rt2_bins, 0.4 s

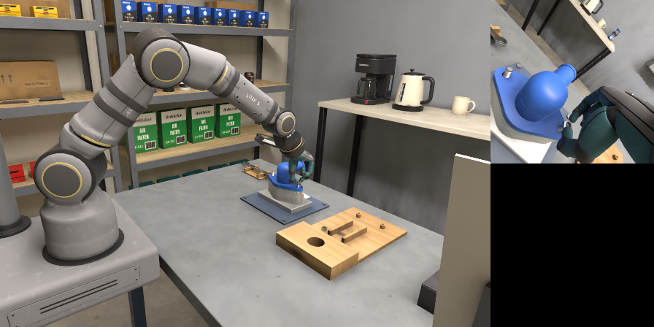R 597 -73 902, 0 0 -100, 100 1 0, 3, tips 15 26 90, 15 47 92, 5 36 56. Base. Camera -43 -661 1266, 57 75 -34, 80 -60 2

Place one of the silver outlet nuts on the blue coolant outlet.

0 128 128 125 128 128 128 255 128 128 128 128 128 128 128 128 128 128 128 128
